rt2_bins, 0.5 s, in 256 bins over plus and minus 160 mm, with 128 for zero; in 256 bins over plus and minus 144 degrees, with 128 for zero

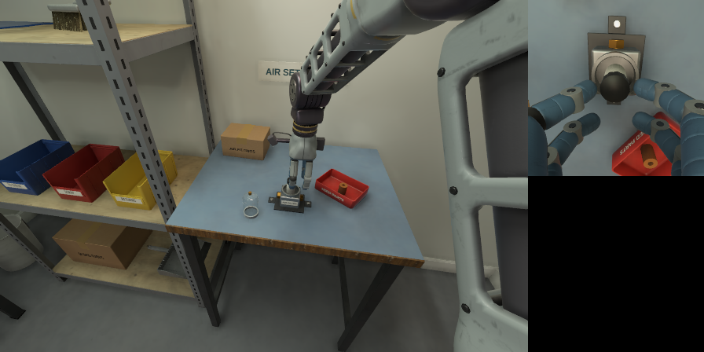R 846 191 94, 0 1 -100, 100 7 0, 33, tips 18 -25 147, 18 24 147, -18 24 147, -18 -24 146. Camera 325 204 505, 78 13 -61, 16 -99 0

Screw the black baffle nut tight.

0 127 128 128 128 128 126 225 128 134 128 128 122 128 128 122 128 128 134 128
